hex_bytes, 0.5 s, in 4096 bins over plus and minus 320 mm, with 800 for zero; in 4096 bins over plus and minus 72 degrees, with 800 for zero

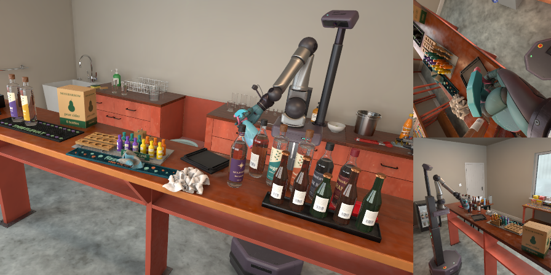R 214 450 1461, -66 34 -67, -23 76 61, 40, tips 14 21 123, 22 77 125, 4 75 125, -13 72 122, -28 75 109. Base. Camera 674, 3 35 93, 100 -9 0

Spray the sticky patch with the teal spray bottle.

92F8748A086F7E9827BA68047FB8037F9800800800800800800800800800800800800800800
